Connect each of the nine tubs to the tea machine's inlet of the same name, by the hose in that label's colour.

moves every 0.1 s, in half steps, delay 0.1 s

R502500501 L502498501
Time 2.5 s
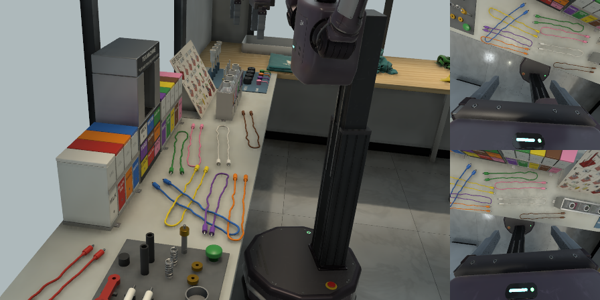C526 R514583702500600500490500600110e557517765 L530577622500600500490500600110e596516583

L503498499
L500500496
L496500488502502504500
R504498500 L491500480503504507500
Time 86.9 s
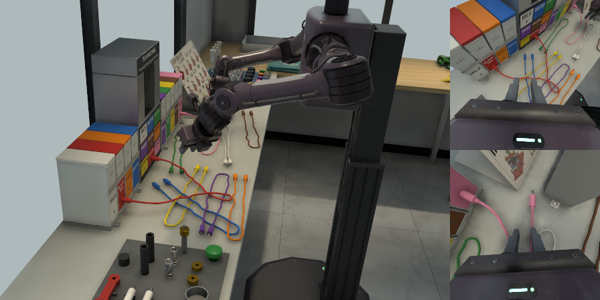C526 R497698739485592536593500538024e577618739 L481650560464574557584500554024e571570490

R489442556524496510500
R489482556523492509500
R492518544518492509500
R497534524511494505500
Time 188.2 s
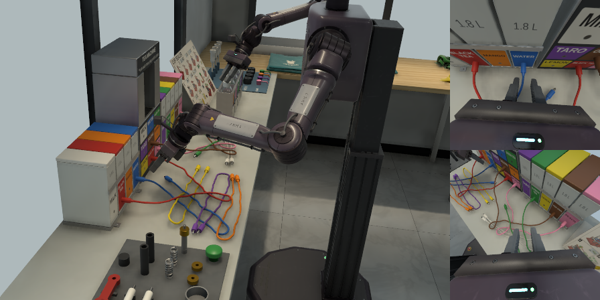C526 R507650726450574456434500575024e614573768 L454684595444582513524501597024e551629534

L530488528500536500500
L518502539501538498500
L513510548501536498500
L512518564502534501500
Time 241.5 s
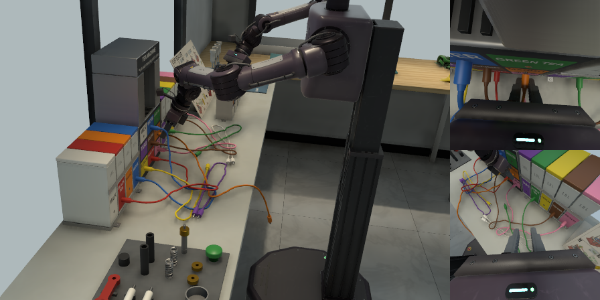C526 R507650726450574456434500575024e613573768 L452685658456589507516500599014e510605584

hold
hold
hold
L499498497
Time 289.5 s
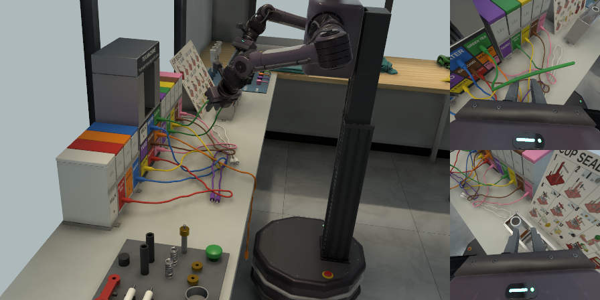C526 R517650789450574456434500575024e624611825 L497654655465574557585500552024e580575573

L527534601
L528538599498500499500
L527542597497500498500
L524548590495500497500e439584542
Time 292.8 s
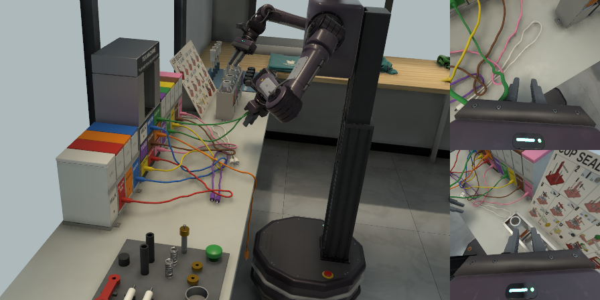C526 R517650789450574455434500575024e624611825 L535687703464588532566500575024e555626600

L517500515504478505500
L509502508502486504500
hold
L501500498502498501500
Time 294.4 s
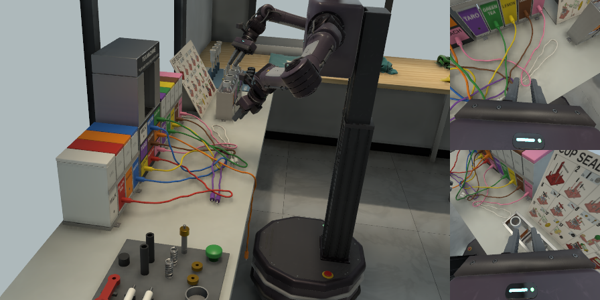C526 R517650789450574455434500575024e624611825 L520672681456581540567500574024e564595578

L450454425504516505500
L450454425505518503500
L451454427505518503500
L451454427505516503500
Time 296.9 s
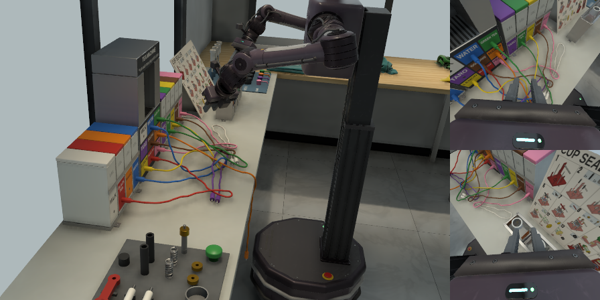C526 R516650786450574455434500575024e624611822 L495649642465574557585500552024e584574570

B500534500
B500539500
B500544500
B500549500
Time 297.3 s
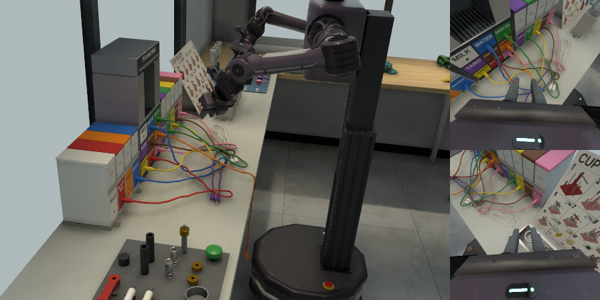C526 R514650770450574455434500575024e621611808 L492650625465574557585500552024e582574556

B500554500
B500558500
B501561500
B501563500
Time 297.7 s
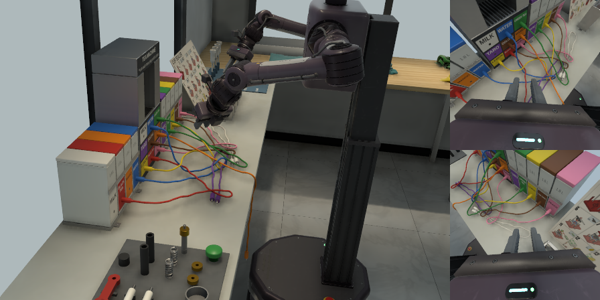C526 R510650746450574455434500575024e618611785 L488650601465574557585500552024e578574532

B500564499
B500565499
B500566500
B500566500
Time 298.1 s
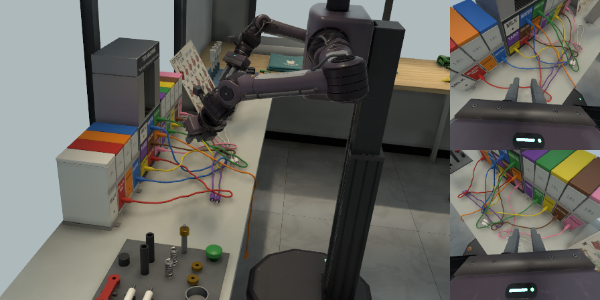C526 R506650718450574456434500575024e614611757 L484650573465574557586500552024e573574504

B500564500
B501562500
B501560500
B500556500
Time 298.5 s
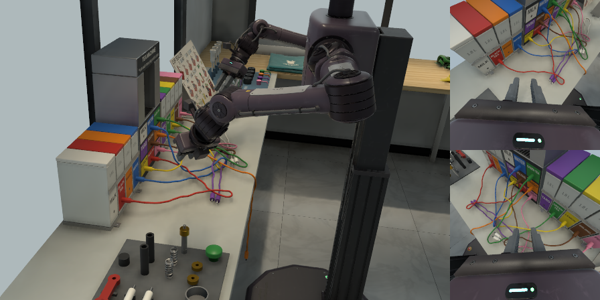C526 R501650689450574456434500575024e609611729 L479650545465574558585500552024e569574476

B500552500
B500548500
B500543500
B500537500
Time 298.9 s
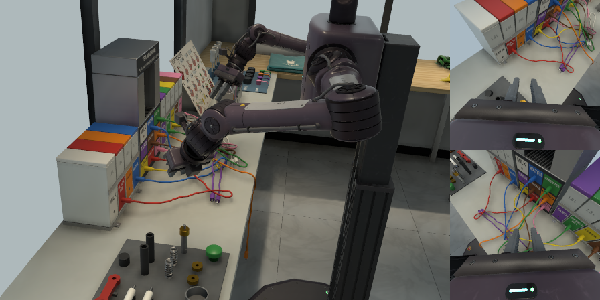C526 R498650667450574456434500575024e606611705 L476650523465574558586500552024e565574453

B500530500
B500524500
B500518500
B500511500
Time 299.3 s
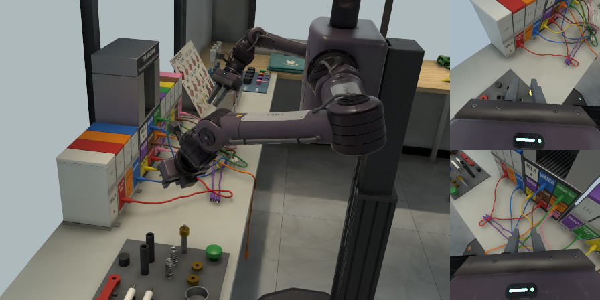C526 R496650655450574456434500575024e604611692 L474650510465574558586500552024e563574439

hold
hold
hold
L509506515497502498500
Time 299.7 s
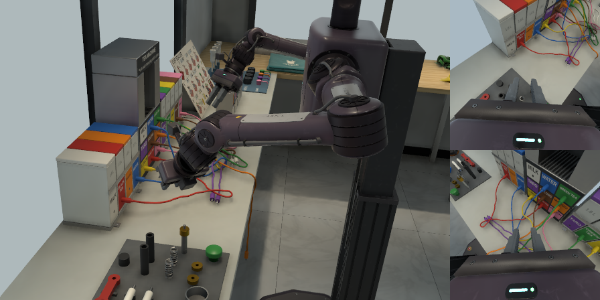C526 R496650653450574456434500575024e603611689 L474650509465574557586500552024e563574436

L517516529495506497500
L526526553490510494500
L537536574485512493500
L541540586484514492500
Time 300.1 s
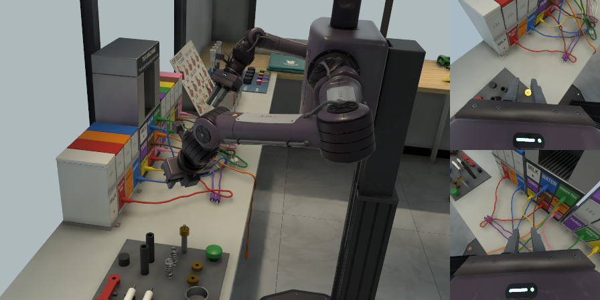C526 R496650653450574456434500575024e603611689 L478654518471579555588500547024e558578437

L543540587482516491500
L543540587481516493500
L541542586481516493500
L542542585481516493500
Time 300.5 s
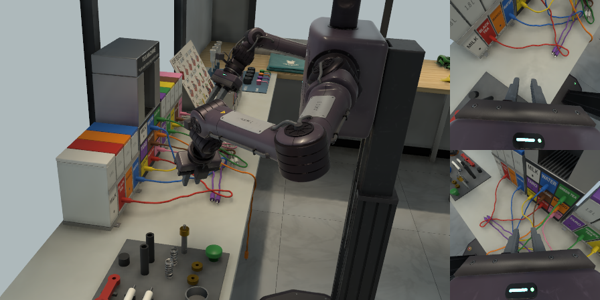C526 R496650653450574456434500575024e603611689 L487663537482587546593500536024e542590442

L540540583483514494500e408556577
L541538586482514496500e410552588
L541540586482516496500e415548600
L541540586482516496500e418532609
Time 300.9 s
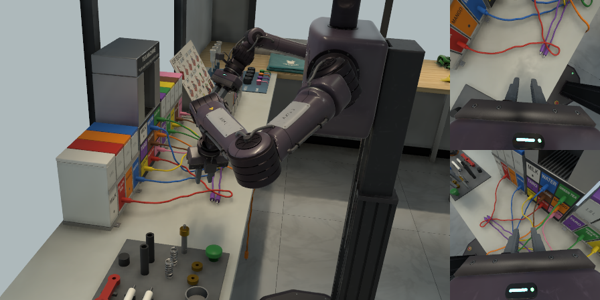C526 R496650653450574456434500575024e603611689 L495673556491593535597500525024e522604458

L541540586482516496500e419504619
L540544581482518498500e430492621
L537552574482522498500e444490621
L529560553487528499500e468500593
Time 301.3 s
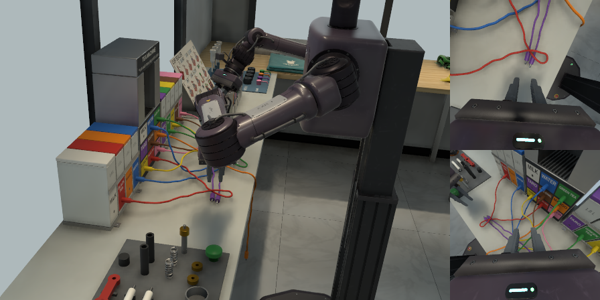C526 R496650654450574456434500575024e603611689 L503683575497598522599500512024e505607483

L518560532493532500500e490512558
L512548512498526499500e500516526
L506530501500516500500
L502514497502508501500
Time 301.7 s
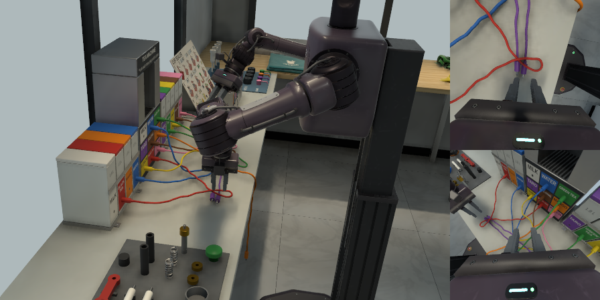C526 R496650654450574456434500575024e603611689 L506695581502599516600500492024e501608498

hold
hold
hold
hold
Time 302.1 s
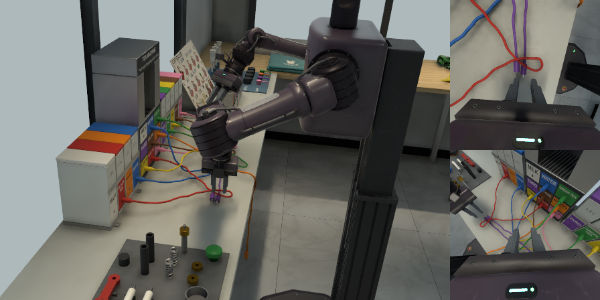C526 R496650654450574456434500575024e603611689 L506696581501599517599500490024e501609498

L501500498
L501504498500500500486
L499510497
L498518496
L497530493501502498500
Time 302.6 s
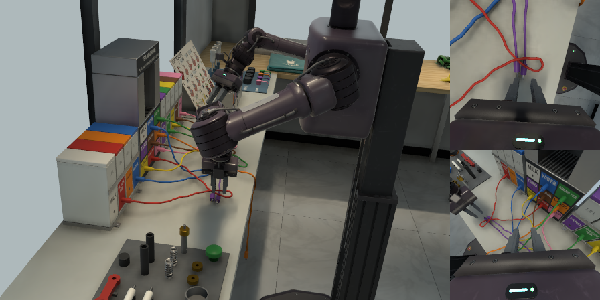C526 R496650654450574456434500575024e603611689 L506697581502599517599500490024e502609498

L497534493
L497530493
L500524496
L501522498
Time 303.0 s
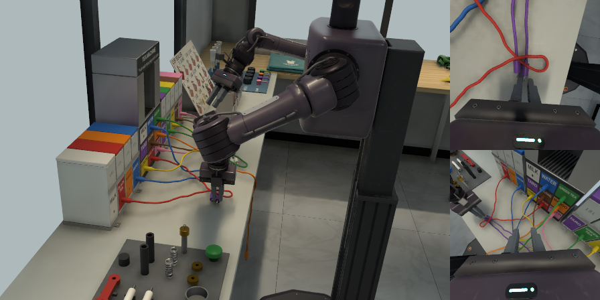C526 R496650654450574456434500575024e603611689 L505704580503598517599499489010e503612498

L503518499
L501512498
L501506498
hold
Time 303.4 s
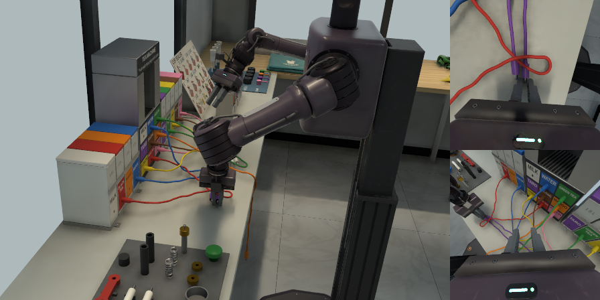C526 R496650654450574456434500575024e603611689 L505708580503598517599499489010e504614498

hold
L501500498500500500490
hold
hold
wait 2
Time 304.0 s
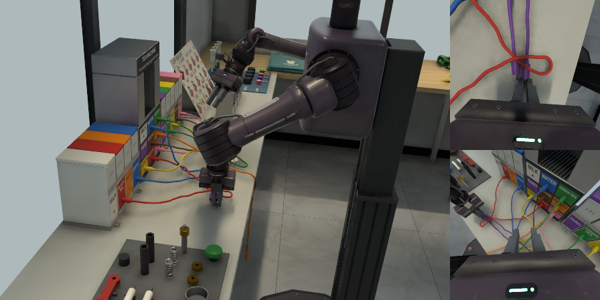C526 R496650654450574456434500575024e603611689 L505708580502598517599499489006e504614498

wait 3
L502500492
L502498482
L502496466
L504496455
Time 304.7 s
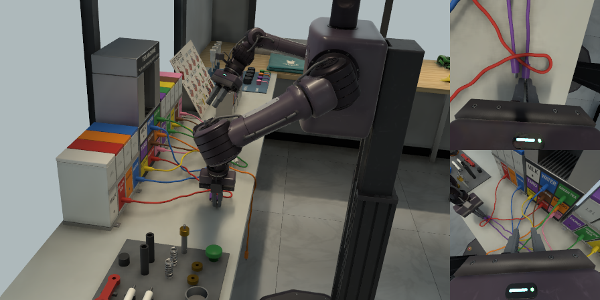C526 R496650654450574456434500575024e603611689 L505708579502598517599499489005e504614497

L505496449
L508498446500502500500
L510500442500504500500e509484454
L511500441500504500500
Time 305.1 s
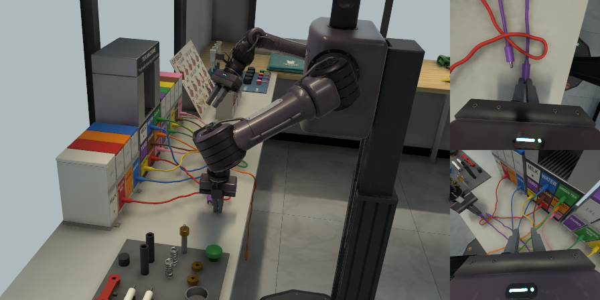C526 R496650653450574456434500575024e603611689 L506708568503598517599499488005e506612487

L511498444500504500500
L514500447500504500500
L511500460500504500500
L507500474
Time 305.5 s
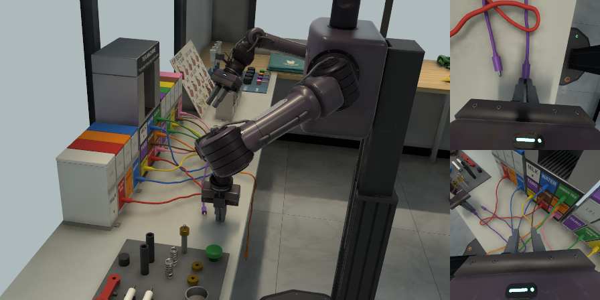C526 R496650654450574456434500575024e603611689 L509708556503599517599499485005e510609476

hold
L502500497
hold
hold
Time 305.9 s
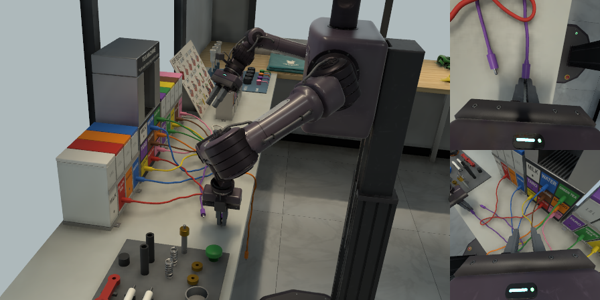C526 R496650654450574456434500575024e603611689 L509708553503599517599499484005e511608473

hold
hold
L501498494
hold
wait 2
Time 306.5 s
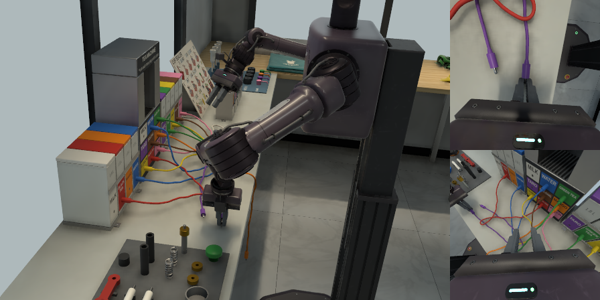C526 R496650654450574456434500575024e603611689 L509708553503599517599499484005e511608473

hold
hold
hold
hold
L501500498500500500519
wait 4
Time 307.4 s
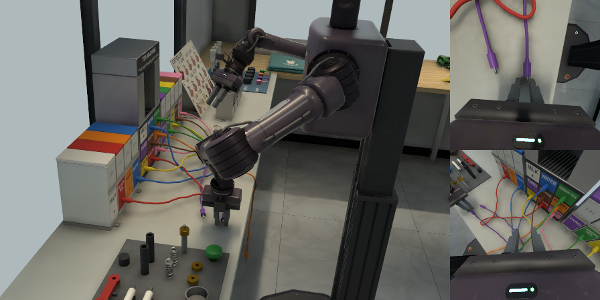C526 R496650654450574456434500575024e603611689 L509708553503599517599499484024e511608473

hold
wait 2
R502504482500496500500 L500482496
R501510463501492498500 L500462493
R501520437503486499500 L494438487503494499500
